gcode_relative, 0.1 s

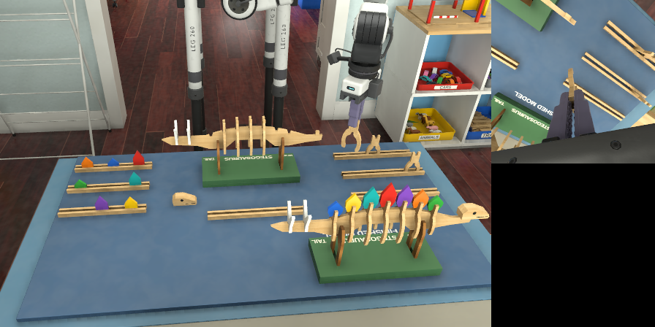R 694 239 213, 0 0 -100, -75 66 0, 5. Base. Camera 1569 -99 739, -81 7 -59, 8 100 1

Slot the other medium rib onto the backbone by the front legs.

G91 G1 X-5.6 Y-13.5 Z4.8 A0.0 B0.2 C-3.8 S0.0
